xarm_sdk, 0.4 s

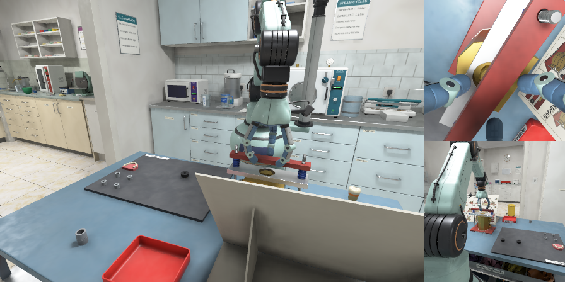R 562 145 1049, 0 0 -100, 100 1 0, 51, tips 0 -34 146, 29 17 147, -29 17 147. Base. Camera 1071 222 1262, -86 -39 -32, -41 91 0
arm.set_servo_cartesian([561.7, 145.3, 1048.9, -180.0, -0.1, 90.8])
arm.set_gripper_position(308)
arm.move_thumb(0.0, -33.9, 146.2)
arm.move_index(29.0, 16.9, 146.5)
arm.move_middle(-29.1, 16.9, 146.5)
base.move(0.0, 0.0, 0.0)

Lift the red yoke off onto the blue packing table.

arm.set_servo_cartesian([561.7, 145.1, 1044.3, -180.0, -0.1, 90.9])
arm.set_gripper_position(241)
arm.move_thumb(0.0, -24.9, 146.2)
arm.move_index(21.0, 12.0, 146.5)
arm.move_middle(-21.1, 11.9, 146.5)
base.move(-0.2, 0.0, 0.0)
